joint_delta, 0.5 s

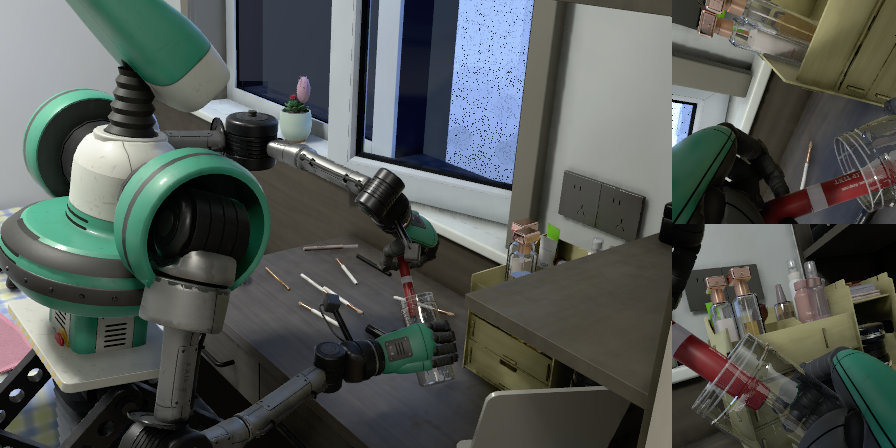R joints -15 13 -13 118 101 27 -45, 501 -187 94, 86 33 -38, 49 -71 50, 27, tips 15 22 122, 21 68 124, 5 60 124, -12 65 121, -27 79 109. L joints 95 -7 -91 81 44 -105 64, 493 -106 195, 7 48 -87, -99 15 0, 8, tips 16 -27 107, 19 -55 108, 6 -44 65, -10 -43 57, -21 -41 52. Torso joints 229. Base. Camera -364 -1079 781, 55 75 -37, 82 -58 3

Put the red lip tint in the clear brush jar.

R500500500498497499504485t499528493i499483496m500490496r501493498l499498500 L451465482457456518510496t501498499i501505497m500500500r500500501l500500500 T501 B500500500
